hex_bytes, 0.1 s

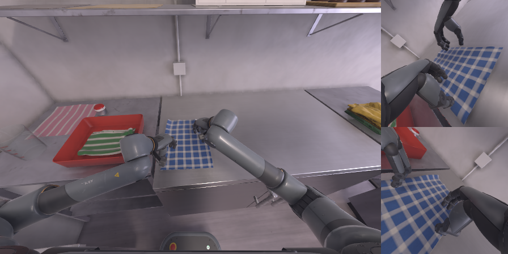R 48 489 417, -4 100 6, -45 -7 89, 50, tips 17 14 124, 27 80 125, 6 80 125, -16 81 121. L -100 498 325, 4 100 8, -41 9 -91, 50, tips 17 -14 124, 27 -80 125, 6 -80 124, -16 -80 121. Base. Head 0 46. Camera 559, 0 72 70, 100 0 0

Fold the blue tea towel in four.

81B72381481D7F387D7B980080080080080080080080080080080080080381980E7CA7F576B7AA800800800800800800800800800800800800800800800800800
